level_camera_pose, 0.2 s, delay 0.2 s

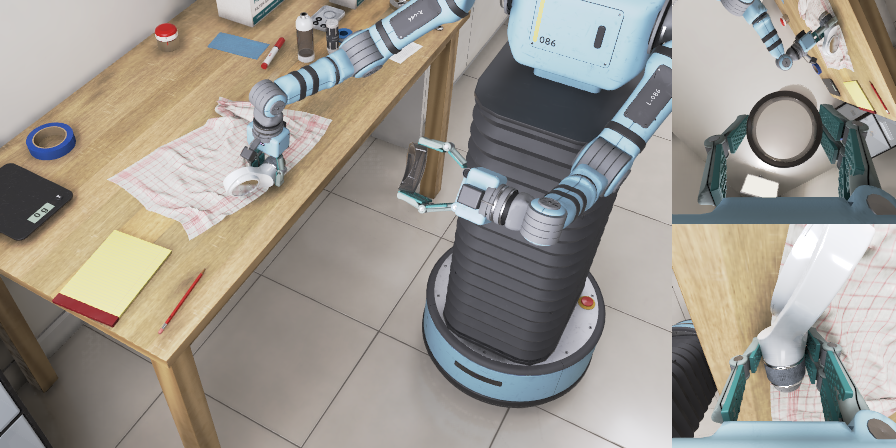R -181 1166 1231, -9 99 9, -83 -13 54, 50. L 121 873 924, -81 4 59, -31 82 -49, 85. Camera 1946, -2 74 68, 100 2 0
R455792558491599509417487554050 L530718481419504559469582451085

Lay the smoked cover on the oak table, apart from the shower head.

R455792558490599509417487554041 L530718481419504558469581451075
